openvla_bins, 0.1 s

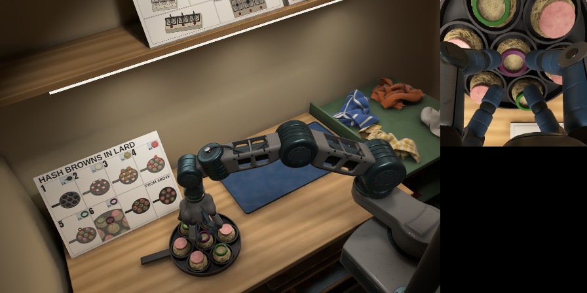R -57 261 1128, 10 75 66, -95 -13 28, 43, tips 0 -32 158, 31 0 157, 0 30 158, -30 0 157. Base. Camera 1024, -9 -75 -66

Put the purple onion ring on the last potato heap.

129 121 118 128 128 128 152 128 124 128 133 128 128 128 132 128 124 128 128 128 128 128
